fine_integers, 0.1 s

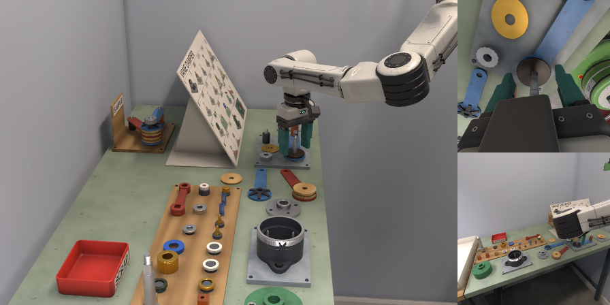R 697 157 907, 0 0 -100, -56 -83 0, 67. Base. Camera 326 1598 1603, 33 -84 -44, -93 -36 0
69716,15683,90658,30006,-9239,-32,6658,0,0,0

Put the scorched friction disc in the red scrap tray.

69730,15693,89723,30017,-9245,-19,6658,0,-1,0
